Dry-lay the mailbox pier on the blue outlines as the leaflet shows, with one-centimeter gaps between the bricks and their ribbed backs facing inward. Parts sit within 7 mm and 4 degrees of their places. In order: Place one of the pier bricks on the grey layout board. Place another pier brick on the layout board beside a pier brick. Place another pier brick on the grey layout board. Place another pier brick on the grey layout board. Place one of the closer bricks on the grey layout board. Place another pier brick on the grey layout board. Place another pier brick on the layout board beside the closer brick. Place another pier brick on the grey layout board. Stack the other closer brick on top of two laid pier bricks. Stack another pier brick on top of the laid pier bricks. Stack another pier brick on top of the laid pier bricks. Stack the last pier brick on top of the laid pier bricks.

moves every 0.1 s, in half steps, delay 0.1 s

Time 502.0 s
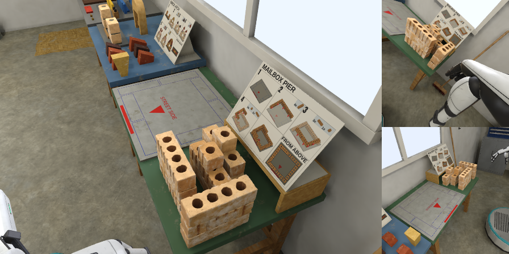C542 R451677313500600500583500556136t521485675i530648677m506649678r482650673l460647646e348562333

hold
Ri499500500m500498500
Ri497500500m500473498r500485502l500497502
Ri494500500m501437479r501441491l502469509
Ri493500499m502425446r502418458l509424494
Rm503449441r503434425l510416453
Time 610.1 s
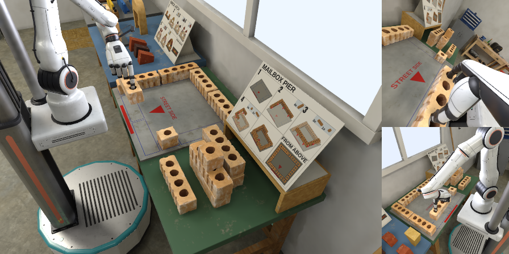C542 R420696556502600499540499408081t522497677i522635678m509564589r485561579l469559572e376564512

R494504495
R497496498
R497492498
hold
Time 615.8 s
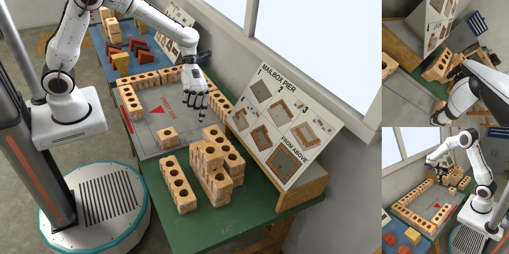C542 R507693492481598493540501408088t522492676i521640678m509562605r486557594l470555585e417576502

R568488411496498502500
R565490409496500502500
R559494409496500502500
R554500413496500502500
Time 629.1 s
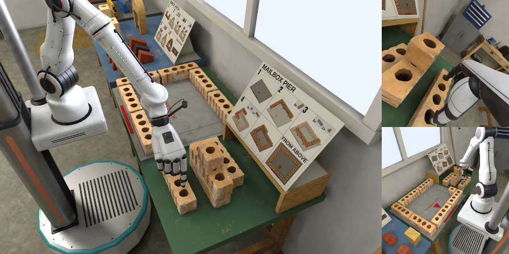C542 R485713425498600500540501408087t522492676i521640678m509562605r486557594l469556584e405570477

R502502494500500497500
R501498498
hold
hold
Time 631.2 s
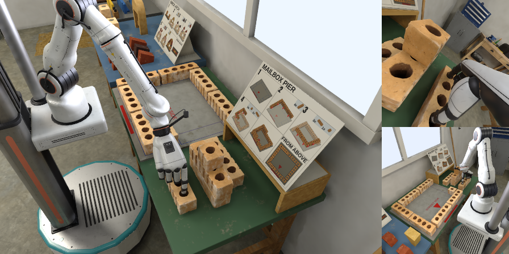C542 R485723423500600500538500408081t521496676i521636678m508562602r486557590l470556581e413575474

Rt501512502i501490502m501500496r500500496l501501497
R499504502i501489502m500500496r500500496l501501497
Rt500510502i500490502m500500496r500501496l501501497
Rt501514502i500487502m500500496r500501496l500501497
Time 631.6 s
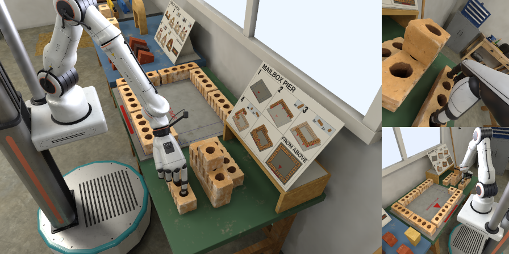C542 R485724423500600500538500408081t521496677i521636678m509562596r486558586l470558577e413575474

Rt501516502i500485502m500501496l500501497
Rt501517502i501484502m500501498r499502498l500500499
R497504500t501518501i501483502
Rt501519501i501482502
Rt501520502i501481502
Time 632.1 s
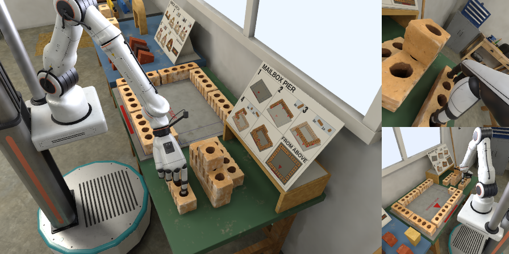C542 R485724423500600500538500408081t521497677i521636678m509563593r486559583l469558575e413575474

Rt501521502i501480502
Rt501523502i501479502
hold
Rt501525502i501477502m500500499r500501499l500500499
hold
Rt501527502i501475502m500501498r500501498
Rt501528501i501474502l501501499
Rt501529501i501472502m500500498
hold
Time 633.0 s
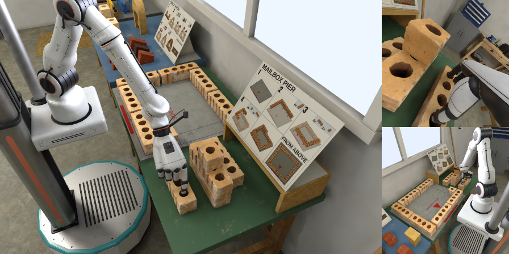C542 R485724423500600499538499408081t521497677i521635678m509563590r486561581l469559574e413575474

R497504500500502500500
Rt502529501m500501499r500501498l500500499
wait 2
R497498500
R497494500
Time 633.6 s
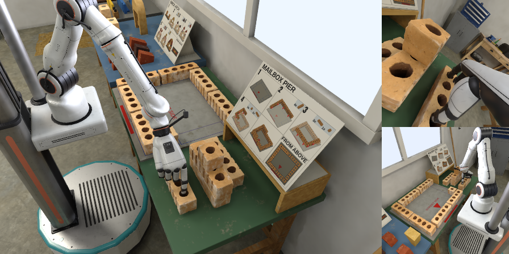C542 R485724423500600499538499407081t521497677i521636678m509564589r486561579l469559572e413575474

R500488500
R500480500
R500468500
R500456500
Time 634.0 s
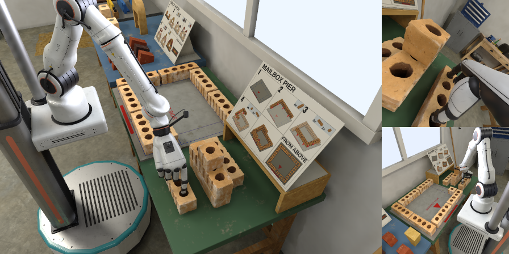C542 R485723423500600499538500407081t522498677i521636678m509564589r486561579l469559572e411574475

R498446503
R492440507500502500500
R487422515500506500500
R481420526500510500500
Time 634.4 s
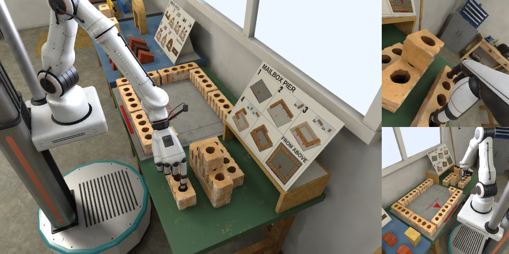C542 R484712424500600499536499407081t523498677i521636678m509564589r486561579l469559572e403569479

R472426541500514500500
R465436554502520501500
R463444570502528501500
R468454581500534503500
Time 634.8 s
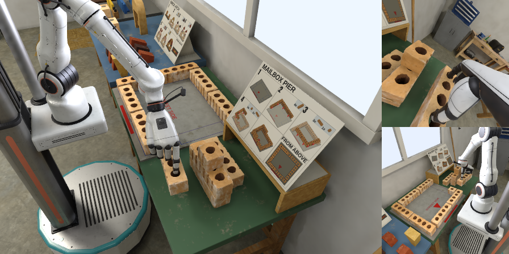C542 R478699434501600499523499403081t523498677i521636678m509564589r486561579l469559572e390564486

R480468582502536504500
R493476577503536502500
R505484574503538502500
R516490569503538502500
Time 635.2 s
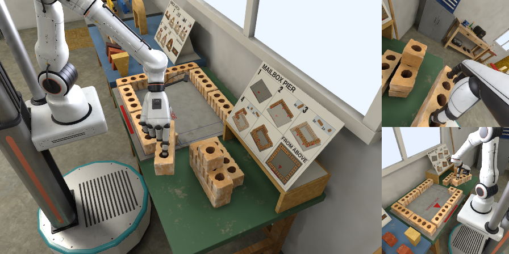C542 R474694451501600499495499400081t523498677i521636678m509564589r486561579l469559572e392564490

R527494565503536502500
R535494560503536502500
R543492559502538501500
R547492557502538501500
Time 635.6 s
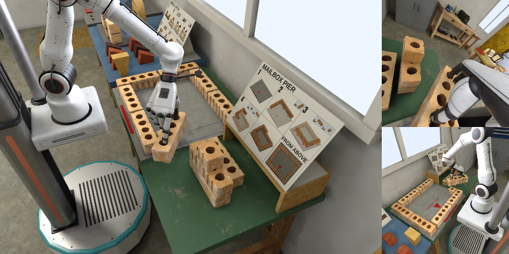C542 R481694465500600499467499406081t523498677i521636678m509564589r486561579l469559572e406569494

R553492556503536500500
R556494556503536500500
R557492554503538500500
R556492552501538498500
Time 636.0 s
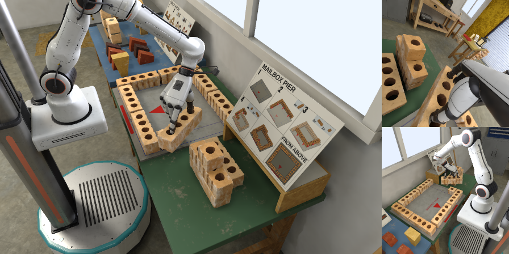C542 R492695478500600500442499419081t523498677i521635678m509564589r486561579l469559572e422579498

R555492550501536498500t499529501
R552494551501534498500
R543494546501530498500
R537496544501528498500
